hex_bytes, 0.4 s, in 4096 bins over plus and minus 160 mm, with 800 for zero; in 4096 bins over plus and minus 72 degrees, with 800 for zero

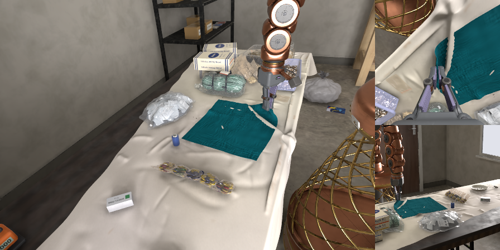R 235 409 661, 0 100 0, -89 0 -46, 3. Camera 457, -6 57 82, 99 10 0

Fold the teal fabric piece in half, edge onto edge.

866B336A97FF8005E5F2C
